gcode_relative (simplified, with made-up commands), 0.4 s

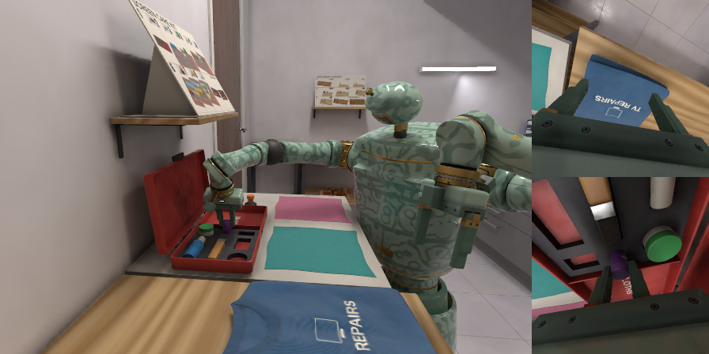R 646 -224 57, -20 -30 -93, 82 -57 0, 26. L 451 324 167, 20 2 -98, 38 92 9, 96. Base. Camera 969 608 427, -47 -85 -24, -87 49 1

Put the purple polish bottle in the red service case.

T1 G91 G1 X-0.2 Y-0.2 Z-8.8 A0.0 B0.0 C0.0 S19.5
